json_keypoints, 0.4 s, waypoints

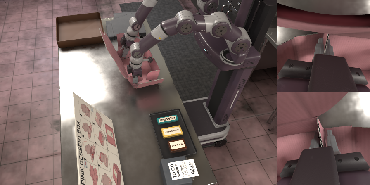R 594 -153 39, 36 3 -93, 8 -100 0, 20. L 574 90 39, 5 -2 -100, 3 -100 2, 6. Base. Camera 790 1062 1086, -16 -63 -76, -97 23 1
{"right": {"points": [550.3, -156.5, 150.6, 591.9, -133.1, 38.7, 595.1, -173.3, 38.7]}, "left": {"points": [568.1, 92.2, 159.2, 574.4, 76.6, 39.6, 573.7, 102.9, 39.1]}, "base": [0.0, 0.0, 0.000]}

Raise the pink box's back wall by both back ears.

{"right": {"points": [544.5, -155.5, 148.4, 580.8, -133.2, 34.4, 584.1, -173.4, 34.7]}, "left": {"points": [528.5, 103.5, 145.2, 564.5, 85.5, 31.7, 567.6, 105.3, 31.3]}, "base": [0.0, -0.1, 0.000]}
